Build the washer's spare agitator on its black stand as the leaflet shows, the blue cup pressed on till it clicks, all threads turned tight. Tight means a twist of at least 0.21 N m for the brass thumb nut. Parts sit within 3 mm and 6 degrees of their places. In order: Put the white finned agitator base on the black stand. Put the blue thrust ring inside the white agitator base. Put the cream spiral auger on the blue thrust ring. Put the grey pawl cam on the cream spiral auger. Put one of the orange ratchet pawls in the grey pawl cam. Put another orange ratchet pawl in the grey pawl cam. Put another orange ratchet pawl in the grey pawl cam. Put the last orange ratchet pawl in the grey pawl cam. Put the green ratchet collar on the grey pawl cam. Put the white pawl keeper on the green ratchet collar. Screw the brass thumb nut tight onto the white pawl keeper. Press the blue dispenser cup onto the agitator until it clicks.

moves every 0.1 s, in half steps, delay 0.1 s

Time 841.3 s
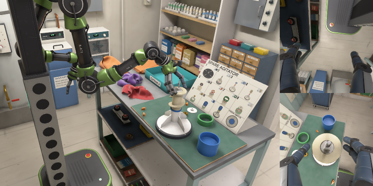C530 R554636495544577453434492425088t500447646i512552647m488552647e442632501 L395703605509599505414510450126t500575645i512426647m488426647e335617570

R489454531503502501500t500508500i500492500m500492500
R492448558505504502500t500503500i500497500m500498500
R499466586511506503500t500514500i500489500m500489500
R510496607514508506500t500504500i500495500m500495500
R519528616520510508500t500504500
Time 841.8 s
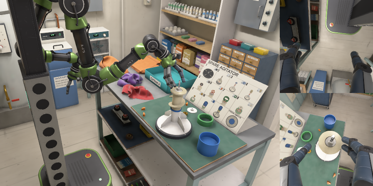C530 R553629502543578454433493426078t500452646i512547647m488548647e447632503 L395703605509599505414510450126t500575645i512426647m488426647e335617570

R526550617523510510500t500507499i500494500m500495500
R531566612527510513500t500500499i500499500m500499500
R532576605531512516500t500499500
R533584600534512518500
R532588596535512520500
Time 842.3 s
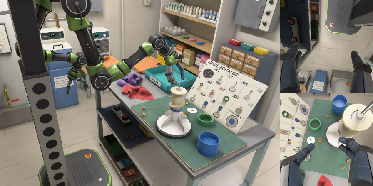C530 R558639525533588465428499430066t500459645i512541647m488541647e455630508 L395703605509599505414510450126t500575645i512426647m488426647e335617570

R532590594535512520500
R535594590533512521500
R536598587531510520500
R538600582526510520500
R538602579523508519500
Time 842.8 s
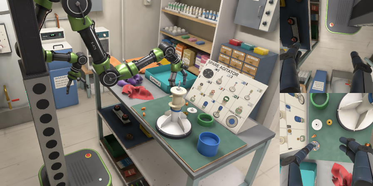C530 R565658545517597483422502437068t500457646i512542647m488542647e464627513 L395703605509599505414510450126t500575645i512426647m488426647e335617570

R539602576523508518500
R536592569520508517500
R529578557516508514500
R520554539512506510500
R509530522
